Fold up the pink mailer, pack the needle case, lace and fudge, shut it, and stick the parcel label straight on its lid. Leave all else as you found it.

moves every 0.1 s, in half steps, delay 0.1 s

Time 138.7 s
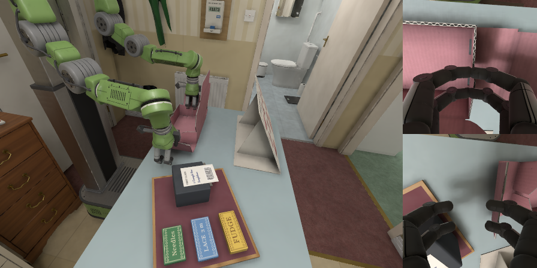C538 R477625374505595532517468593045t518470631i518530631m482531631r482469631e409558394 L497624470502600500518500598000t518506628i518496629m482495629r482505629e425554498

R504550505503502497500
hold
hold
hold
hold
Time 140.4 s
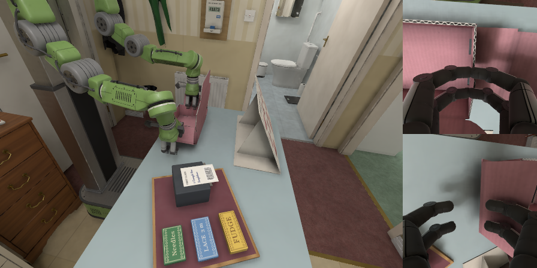C538 R481620396509590543517456588044t518470631i518530631m482530631r482469631e406558401 L497624470502600500518500598000t518506628i518496629m482495629r482505629e425554498

R518502572517500498500
R517508562516500497500
R514512555514500498500
R513518548507500499500i500501500
R511524546500500500500
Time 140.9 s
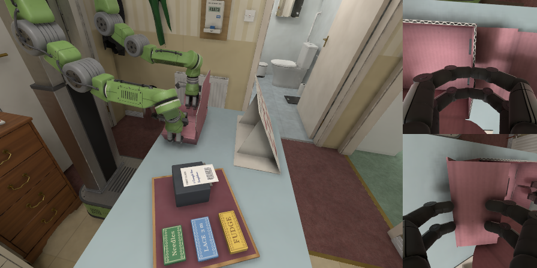C538 R485619411511584554516445582041t518472628i518530631m482530631r482471629e406559403 L497624469502600500518500598000t518506628i518496629m482495629r482505629e425554498

R509528535t500496504
Rt500493505r500494505
Rt500498501r500498501
hold
Rt500501500r500501500
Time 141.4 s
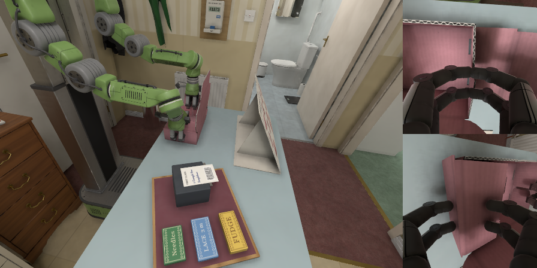C538 R486623417511584553516446582045t518469631i518530631m482530631r482469631e406560405 L497624470502600500518500598000t518506628i518496629m482495629r482505629e425554498

hold
hold
Rt500500499i500499500
R504506505494500502500t500498499i500501500m500502500r500498499
R506510510478500506500i500502500
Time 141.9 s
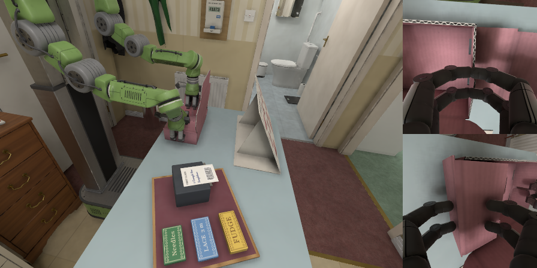C538 R486622417511584553516445582045t518470631i518531631m482530631r482470631e406560405 L497624470502600500518500598000t518506628i518496629m482495629r482505629e425554498

R506516513464500508500t500501500i500499500m500499500r500500499
R505522512460500509500i500499500r500501500
R504526505460500509500t500504500i500500501m500499500r500504500
R504530499460500509500t500502500i500499500m500498500r500501500
R503530495460500509500t500504499i500494499m500495499r500505499
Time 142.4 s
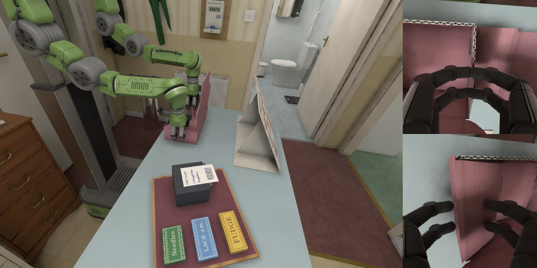C538 R486627418505597526519474595044t518471631i518531631m482530630r482471630e408560410 L497624470502600500518500598000t518506628i518496629m482495629r482505629e425554498

R502530493461500507500
R501526492467500505500t500503499i500494499m500494499r500504499
R501520492480500504500t500503499i500496499r500503499
R502512493i500496499m500497499
R503506492t500502500m500497500r500502500
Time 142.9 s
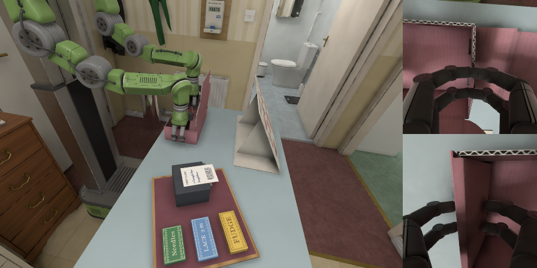C538 R485633415500600500520500598034t518476629i518525629m482525629r482475629e410560413 L497624470502600500518500598000t518506628i518496629m482495629r482505629e425554498

R502504490t500502500i500497500m500497500r500502500
R502502490t500502500i500496500m500496500r500503500 L496530501
Rt500503500i500495500m500495499r500503500
Rt500503499i500494498m500494498r500504499
Ri500493498m500493498r500504499
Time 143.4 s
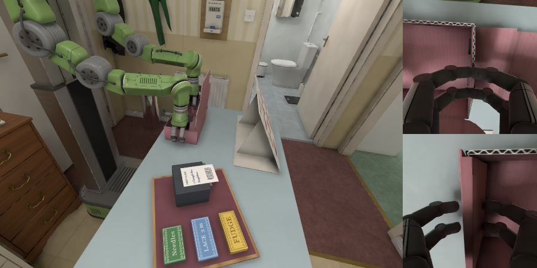C538 R485633414500600500520500598029t518479629i518524630m482524630r482479629e409560413 L497624470502600500518500598000t518506628i518496629m482495629r482505629e425554498

Rt500503499i500492497m500492497r500505498
Rt500503500i500491497m500491497r500504499
R502502493t500503500i500491497r500504499
Rt500503499i500491496m500491496r500503499
Rt500504499i500489496m500489496r500506498
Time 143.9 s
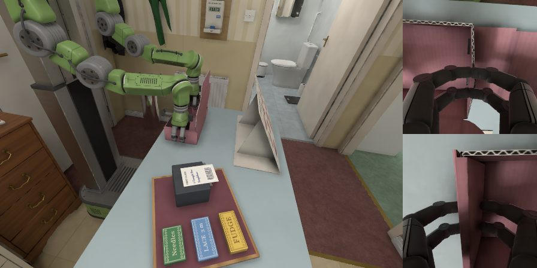C538 R485633415500600500520500598022t518483628i518521629m482521629r482484627e410560413 L497624470502600500518500598000t518506628i518496629m482495629r482505629e426554498

Rt500504499i500488495m500488495
Rt500504499i500487495r500506498
Rt500504498i500487494m500487494r500507497 L493526501
Rm500488494 L493520501
R500498494498500491500t500501499i500491496m500491496r500503499 L493512501
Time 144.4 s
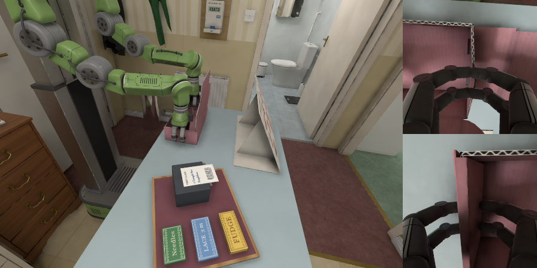C538 R485633415500600500520500598019t518485628i518520629m482520630r482485628e410560413 L497624470502600500518500598000t518506628i518496629m482495629r482505629e426554498

R500488494493500471500t500499500i500494498m500494498r500500501 L494504502
R497478497490500453500t500498501i500497499m500497499r500498501 L494500502
R496470498489500443500t500498501i500499500m500499500r500498500
R496468501488500438500t500498501m500502500r500497500 Lt500487492
R497468503487500440500i500500501m500502501r500497501
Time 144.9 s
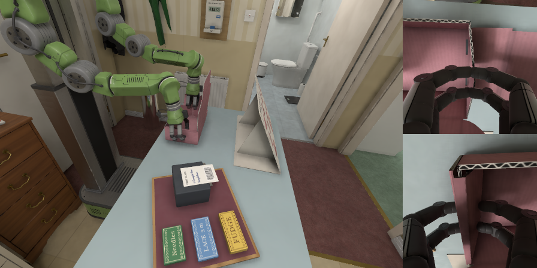C538 R487629414532595493520500598022t518482629i518520630m482517629r482483629e387566413 L497623470500600500519500598000t518506629i518497629m482495630r482505630e425553498

R500470503487498440500m500502501 L496504501
R501472502487498440500i500498499m500500501
R501476502491500447500t500504498i500494497m500496498r500505498
R498486501496500469500t500509496i500486493m500488494r500512494
Rt500514492i500480489m500482489r500518489
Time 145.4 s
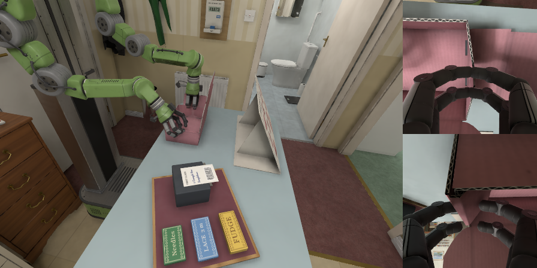C538 R488621414571569485520500598022t518481630i518519629m482517629r482482629e367568411 L497623470500600500519500598000t518506629i518497630m482495630r482505630e426553498

Rt500512493i500483491m500486492r500514492
R498500501499500498500t500510496i500489496m500494499r500506499
Rt500511496i500489496m500495500r500505501
Rt501512494i500487494m500493498r500507499
Rt501512492i500485492m500492495r500508496
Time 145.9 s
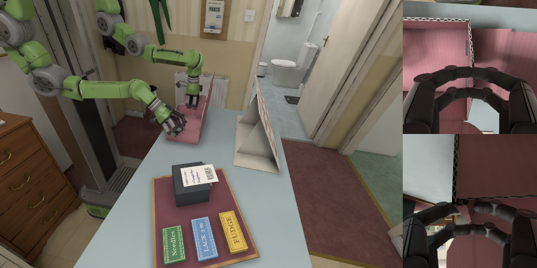C538 R488621413573567485520500598011t518486629i518513628m482506625r482494625e367568411 L497623470500600500519500598000t518506629i518496630m482495630r482505630e426553498

Rt500515491i500482491m500489494r500510495
Rt499517490i500481490m500487493r500512494
R500502503
R500510503
R498516501
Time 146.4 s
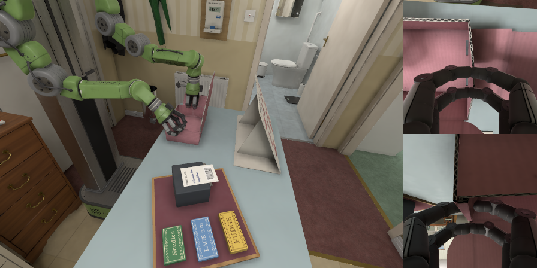C538 R488621413573567485520499598010t518487630i518513629m482506627r482494626e367568411 L497623470500600500519500598000t518506629i518497630m482495630r482505630e426553498

R497520500
R497526500
Rt501515490i500479488r500512492
hold
hold
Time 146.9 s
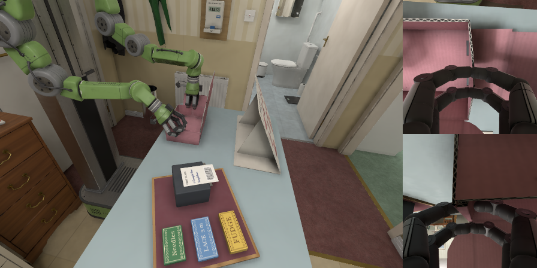C538 R488622414574566486520499598011t518487630i518513628m482506627r482494626e367568411 L497623470500600500519500598000t518506629i518496630m482495630r482505630e426553498

R496528498t500515491i500480489m500488492r500511493
R495534497t500514492i500482491m500490493r500509494
R495540497t500513493i500483492m500491494r500508495
R495546497t501513494i500484493m500492495r500507496 Lt500489493i500518487m500519486r500481486
R493548495t501512494i500485494 Lt500494496i500512492m500513491r500487491
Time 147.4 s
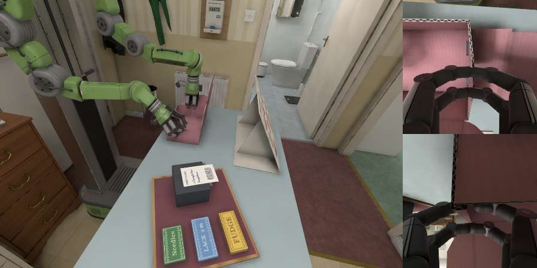C538 R488623414574566486520499598012t518486630i518514628m482506627r482494626e368569411 L496623470500600500518500598000t518506629i518497630m482495630r482505630e426553498

R493548495m500493496r500506496 Lt500498498i500505496m500507495r500493495
Rt500512494r500506497 Lt500502500i500500499m500502498r500499498
R492546494498500504500m500494497 Lm500502498
Ri500486496r500506498 Lt500501501r500499499
Lt500499500i500502498m500503497r500496498
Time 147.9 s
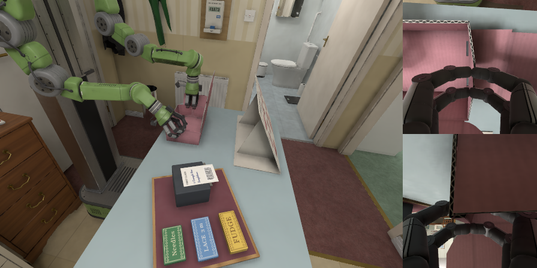C538 R488624414574566486519499598013t519486630i518514627m482506626r482494626e368569411 L496623470500600500519500598000t518508628i518495629m482494630r482506630e426553498

Lt500495497i500509494m500510493r500490493
Lt500490494i500516488m500517487r500483487
Lt500494496i500511492m500512491r500488491
Lt500499499i500504497m500506496r500494496
R492544494t500514494i500483494m500492496r500508497 Lt500503502i500498501m500501500r500499500
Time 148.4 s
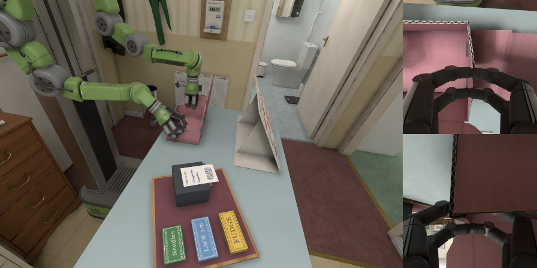C538 R488624414574566486519499598013t519486630i518514627m482506626r482494626e368569411 L496623470500600500519500598000t518507627i518496628m482494629r482506629e426553498

R492534494t500516492i500480491m500489493r500511494
R493524495t500517491i500479490m500488492r500512493 Lm500500499
R493512498 Lt500497499i500507495m500508494r500492494
R494502500 Lt500492495i500515489m500515488r500485488
R494502500 Lt500489494i500518487m500519486r500481486
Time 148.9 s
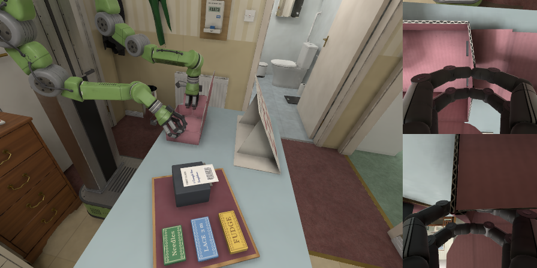C538 R488624414573567486519499598012t519486631i518514629m482506626r482494626e368569411 L496623470500600500519500598000t518508627i518496628m482494629r482506628e426553498

R496502501 Li500517488m500519487
Lt500489495i500518488r500481488
Rt499516489i500478487 Lt500501504i500498503m500500503r500501503
R497510500 Lt500500504
R497516500 Lt501499503r500500502
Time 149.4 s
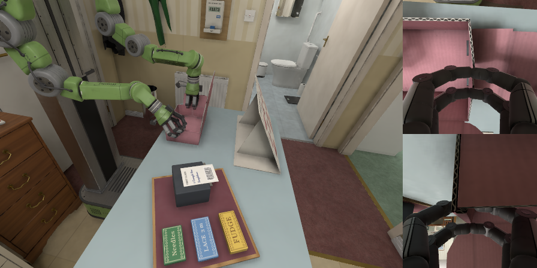C538 R488623414573567486519499598011t518487631i518514629m482506626r482494626e367569411 L497623470500600500519500598000t518507629i518494630m482493631r482506630e426553498

R496520498 Lt500498502
R496526498 Lt500498498i500508495m500508495r500493496
R496532498 Lt500493495i500517489m500516489r500485490
R496536498 Lt500489491i500523483m500522483r500479484
R495536497 Lt500488492
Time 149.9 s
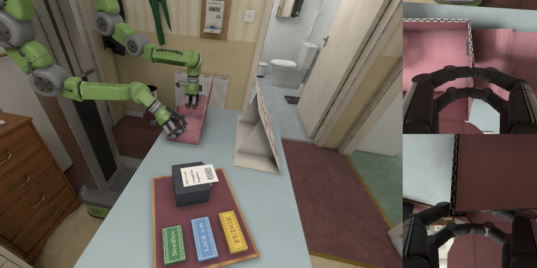C538 R488624414574566486520499598012t518486630i518514628m482506626r482494626e367569411 L496623470500600500519500598000t518506628i518495630m482495630r482505630e426553498

Ri500479489 Li500520485
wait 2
R495538497
R495542497
R495546497 Lt500490494i500517488m500518487r500483488
Lt500494496i500512492m500512491r500488492
Lt500499499i500505497m500506496r500495497
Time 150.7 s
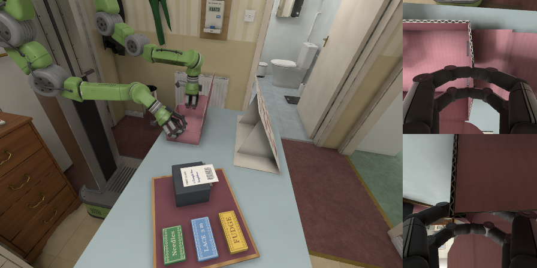C538 R488624414574566486520498598012t518486630i518514627m482506626r482494625e368569411 L496623470500600500519500598000t518506629i518496629m482495630r482505630e426553498

Lt501502501i500500499m500501499r500500499
Lt501502501m500501499
Lt500502501i500500499r500500499
Lt500497498i500508495m500508494r500492494
Lt500491494i500515488m500516487r500484488
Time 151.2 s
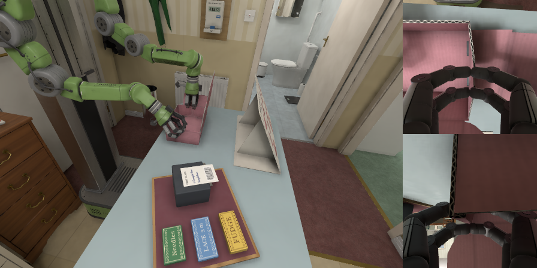C538 R488624414574566486520498598012t518486630i518514627m482506626r482494625e368569411 L496623470500600500519500598000t519508628i518494629m482494630r482507630e426553498

Lt500489493i500518486m500518485r500482486
R495550497 Lt500493497i500512492m500512491r500488492
R495554497 L504504499t500498499i500506496m500506495r500494496
R493556495 Lt500503502i500499500m500500499r500500501
Lt500504502i500497501m500498501r500502501
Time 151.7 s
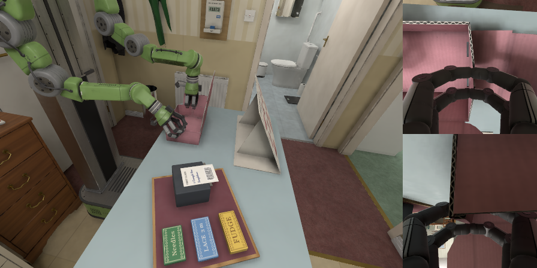C538 R488624414574565486520498598012t518486630i518513627m482506626r482494625e368569411 L496623470500600500519500598000t518507627i518496628m482495628r482506628e426553498

hold
Lt500497499i500506496m500507496r500494496
Lt500491495i500515489m500515489r500486489
Lt500489493i500518487m500517486r500483487
Lt500492495i500514490m500513490r500487490
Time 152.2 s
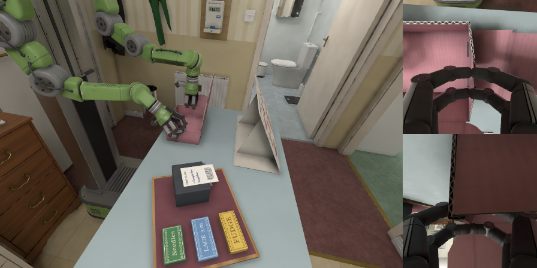C538 R489624414574565486520498598012t518486630i518513627m482506625r482494625e368569411 L496623470500600500519500598000t518508627i518496627m482495627r482506627e426553498

Lt500496498i500508495m500507495r500493496
R492550494 Lt500501501i500501499m500501499r500499499
R492534494 Lt500504503i500497502m500497502r500503502
R490518495
R490500495 Lt500502501i500499500m500499500r500501500
R492490497t501510495i500487494m500492496r500507496 Lt500495498i500509494m500510494r500491494
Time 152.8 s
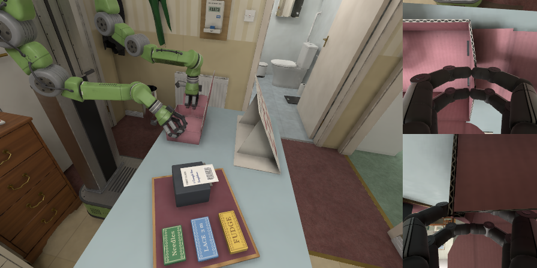C538 R488624414573567486520499598011t518486630i518514628m482506626r482494625e368569411 L496623470500600500519500598000t518509628i518494629m482493629r482508628e425553498

R496490498t500501499i500497498m500498499r500501499 L497498500t500489494i500517488m500518488r500483489
R498490501t500498500i500499499m500500499r500499500 L497494500t500488494i500518488m500518488r500482489
R497490503t500497499i500501498m500501499 Lt500489494m500517489
R498490504t501502499i500502501m500500504r500500504 Lt500489494m500518488r500482489
R498494501 Li500518488m500519488r500482489
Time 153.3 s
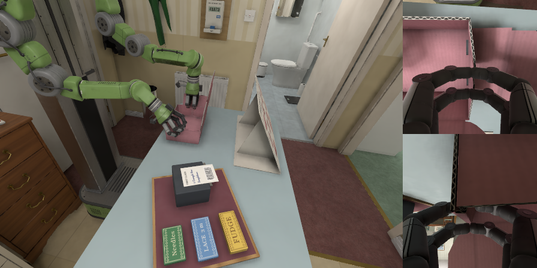C538 R488622414573567486520500598015t518484631i518515629m482507626r482493626e367568411 L496623470500600500519500598000t518507628i518496628m482495628r482506627e425553499

R499498498t500503500i500502502 Lt500488493r500481488
Rt500502499m500497501r500503501 Lm500519487
Rt500507496i500493497m500494496r500505497 Lm500520486
Rt500513492i500483491m500487490r500513491 Lt500491494i500515490m500516489r500485490
Rt500517489i500476485m500481484r500519485 Lt500496497i500509494m500510494r500490494
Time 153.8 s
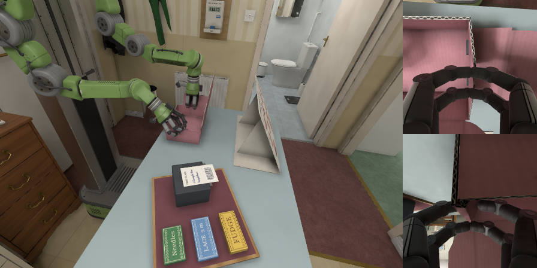C538 R488621414573567485520500598018t519485632i518519631m482506631r482493630e367568411 L497623470500600500519500598000t518506629i518496629m482495629r482505629e425553498

Rt500513492i500479487 Lt500500499i500502499m500503498r500497499
Rt500513493i500479487m500481486r500519486 Lt500502501i500499500m500500499r500501500
Lt500502500m500500499
R500504500 Lt500501500m500501499
R500510500
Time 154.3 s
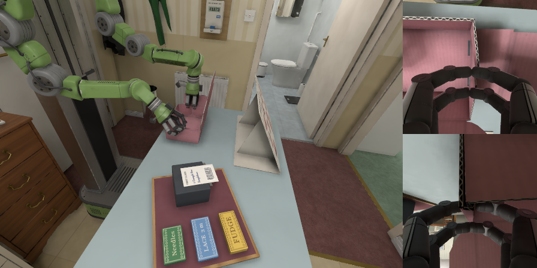C538 R488621414573567486520500598009t519490630i518515630m482505629r482495628e367568411 L497623470500600500519500598000t518509629i518495629m482494629r482507629e425553498

R497516500 Lt500496498i500506496m500507496r500493496
R497520500 Lt500490494i500514490m500514490r500485490
R497518500 Lt500492495i500511492m500512491r500488492
Lt500498499i500504498m500506497r500495498
Lt500502501i500498501m500499500r500501501
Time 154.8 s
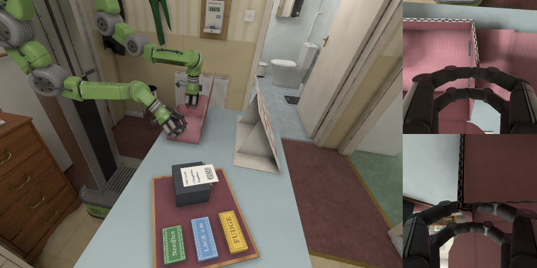C538 R488623414573566486520499598009t519490630i518515629m482505629r482495628e367568411 L496623470500600500519500598000t518507628i518496628m482495628r482506628e425553498

Lt500502501
Lr500501500
hold
Lt500496498i500506496m500507496r500494496
L501502502t500491494i500514490m500514490r500486490
Lt500488492i500518487m500518487r500482487
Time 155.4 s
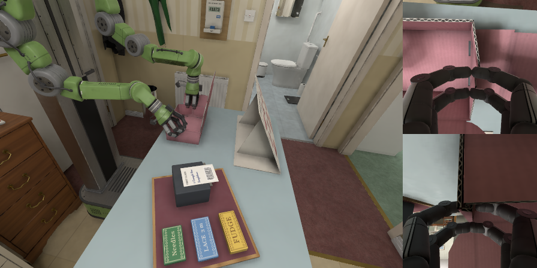C538 R488623414573567486520499598009t519490630i518515629m482505629r482495628e367568411 L496623470500600500519500598000t518508628i518496628m482494628r482506628e426553498

Lt500492495i500512492m500514491r500486491
Lt500497498i500506496m500507496r500493496
Lt500501501i500501500m500501500r500499500
Rt500511494i500480488m500482488r500517489 Lt500504501i500497501m500498501r500503501
R496522498t500510495i500482489m500484489r500516490 Lt500503501m500498501
R496528498t500509495i500483490m500485490r500515491 Li500498501
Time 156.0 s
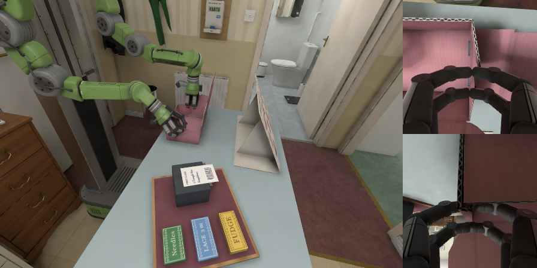C538 R488623414573567486520499598009t519490630i518515629m482505629r482495629e367568411 L496623470500600500519500598000t518510629i518495628m482493629r482508628e426553498

R495534497t500510494i500485492m500486491r500514491 Lt500495498i500506497m500506497r500494497
R495540497i500486493r500513492 Lt500489494i500514491m500515490r500485491
R493544495t500510495i500486494m500487492 L503502500t500486492i500518487m500519486r500481487
R493550495i500487494r500513493 Lt500491495i500513492m500513491r500487492
R493552495t500509496m500488493 Lt500496498i500507496m500507495r500493496
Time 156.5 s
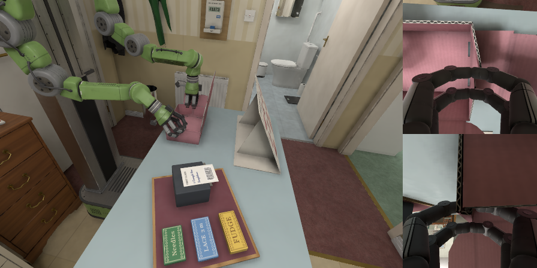C538 R488623414574565486520499598010t519489629i518515628m482505628r482494628e368569411 L496623470500600500519500598000t518507628i518496628m482495628r482506627e426553498

Ri500487495r500512494 Lt500501501i500501500m500501500r500499500
Lt500503501i500498501m500498501r500502501
Lt500503501i500498501r500502501
hold
Lt500496498i500506497m500506497r500495497
R492550494t500510496i500486495m500487493r500513494 Lt500489494i500514491m500514491r500486491
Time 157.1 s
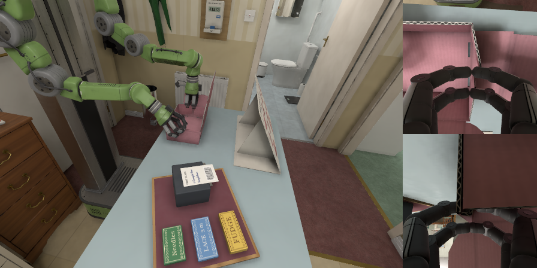C538 R488623414575565486519498598010t519489629i518515628m482505628r482494628e368569411 L496623470500600500519500598000t518510629i518494629m482493629r482508629e426553498

R492542494t500513493i500481491m500482489r500518489 Lt500487491i500518486m500518486r500482487
R492530497i500481490m500482488 Lt500491494i500513491m500513491r500487491
R493520498t500514492 Lt500496498i500507496m500507496r500493496
R493508498 Lt500501500i500501499m500501499r500499500
R493506498 Lt500503501i500497501m500498501r500502501
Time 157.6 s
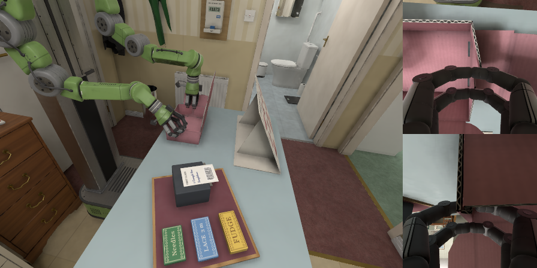C538 R488623414573566486520499598010t519490629i518515628m482505628r482494628e367569411 L497623470500600500518500598000t518507628i518496628m482495628r482506627e426553499

R494506500 Lm500498501r500502501
Ri500480488m500481487r500518488
Lt500496498i500506497m500505497r500495497
R494512500 Lt500490494i500514490m500514490r500486491
R494518500 Lt500487491i500518486m500518486r500482487
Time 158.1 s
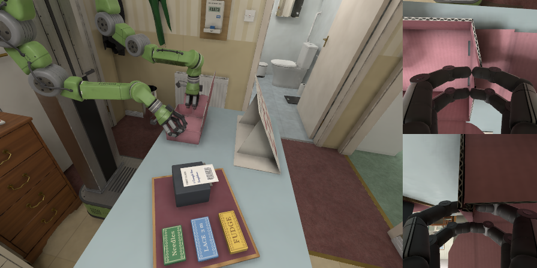C538 R488623414573567486520500598009t519490629i518515629m482505629r482495628e367568411 L497623470500600500519500598000t518508628i518496628m482494628r482507628e425553499

R493524498 Lt500492495i500513491m500513491r500487492
R495528497 Lt500497498i500507496m500507496r500493496
R495534497 Lt500501501i500501500m500501500r500499500
R495540497 Lt500503502i500498502m500498502r500503502
R493542495 Li500497501m500498501
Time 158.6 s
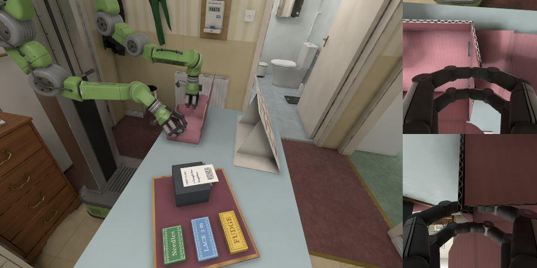C538 R488623414574566486519499598010t519490629i518515629m482505629r482495628e367569411 L496623470500600500519500598000t519508628i518496628m482494628r482506627e426553498

hold
Lt500496497i500506496m500506496r500494496
Lt500490494i500514491m500515491r500485491
Lt500487492i500518487m500519487r500481487
Lt500491495i500513492m500514491r500486491
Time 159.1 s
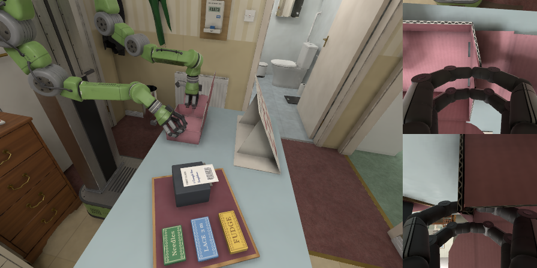C538 R488623414574565486519499598010t519490629i518515628m482505628r482495628e368569411 L496623470500600500519500598000t519508628i518496627m482494628r482507628e426553498

Lt500497498i500507496m500507496r500492496
R493546495 Lt500501501i500501500m500501500r500499500
R493550495 Lt500503501i500498501m500498501r500502501
R493552495 Lr500502501
hold
Lt500496498i500506497m500505497r500494497
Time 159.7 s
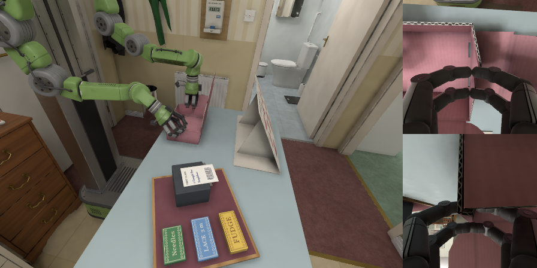C538 R488623414575565486519499598010t519489629i518515628m482505628r482495628e368569411 L496623470500600500519500598000t519510629i518494629m482493629r482508629e426553498

Lt500490494i500514491m500514491r500486491
Lt500487492i500518487m500518487r500482487
Lt500491495i500513491m500514491r500487491
Lt500496498i500507496m500507496r500493496
R490556495 Lt500501501i500501500m500501500r500499500
R490560495 Lt500503501i500497501m500498501r500503501
Lm500498501
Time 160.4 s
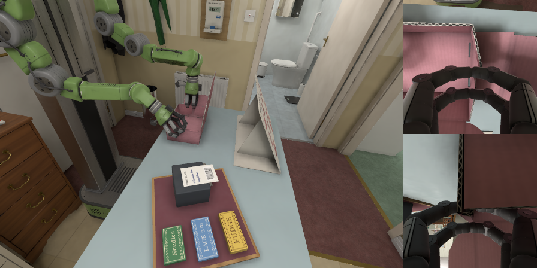C538 R489623414575565486519498598010t519489629i518515628m482505628r482495628e368569411 L496623470500600500519500598000t519509629i518496628m482494628r482506628e426553498

hold
Lt500496498i500506497m500506497r500494497
Lt500490494i500514490m500514490r500485491
Lt500487491i500518486m500519486r500481487
Lt500492495i500513491m500513491r500487492
